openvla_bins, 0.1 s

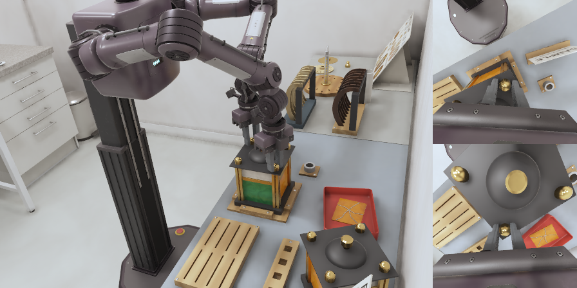R 175 63 1181, 11 84 53, 82 -37 43, 21. L 117 -15 1318, 11 84 53, 82 -37 43, 27. Base. Camera 882, -11 -84 -53

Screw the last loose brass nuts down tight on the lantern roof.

128 129 128 128 128 128 0 128 128 128 128 128 128 1 128 128 128
